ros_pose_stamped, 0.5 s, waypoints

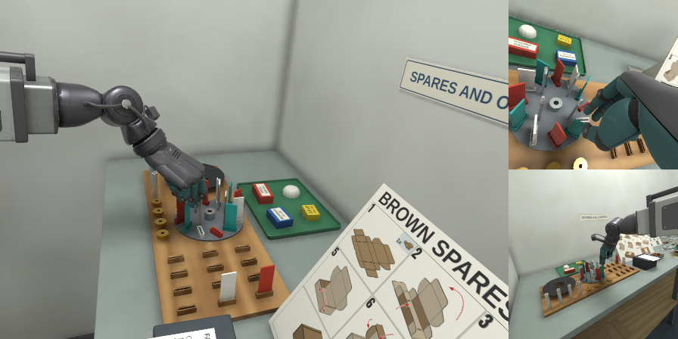R 661 -12 955, 11 16 -98, 75 -66 -2, 10, tips 15 35 122, 24 61 122, 6 60 122, -8 31 76, -18 32 67. Base. Camera 439 -605 1335, 49 76 -43, 86 -50 9
pose: {position: {x: 0.6614, y: -0.0120, z: 0.9554}, orientation: {x: -0.907, y: -0.410, z: -0.084, w: 0.050}}
gripper: {position: 0.0098}
thumb: {thumb_x: 0.0146, thumb_y: 0.0354, thumb_z: 0.1217}
index: {index_x: 0.0237, index_y: 0.0607, index_z: 0.1223}
middle: {middle_x: 0.0063, middle_y: 0.0597, middle_z: 0.1224}
ring: {ring_x: -0.0084, ring_y: 0.0310, ring_z: 0.0758}
little: {little_x: -0.0177, little_y: 0.0318, little_z: 0.0667}
base: {forward: 0.0000, left: 0.0000, turn_left: 0.000}

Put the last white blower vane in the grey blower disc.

pose: {position: {x: 0.6575, y: -0.1256, z: 0.9681}, orientation: {x: -0.988, y: -0.148, z: -0.041, w: 0.026}}
gripper: {position: 0.0104}
thumb: {thumb_x: 0.0148, thumb_y: 0.0360, thumb_z: 0.1217}
index: {index_x: 0.0237, index_y: 0.0611, index_z: 0.1223}
middle: {middle_x: 0.0063, middle_y: 0.0596, middle_z: 0.1224}
ring: {ring_x: -0.0085, ring_y: 0.0314, ring_z: 0.0778}
little: {little_x: -0.0178, little_y: 0.0321, little_z: 0.0710}
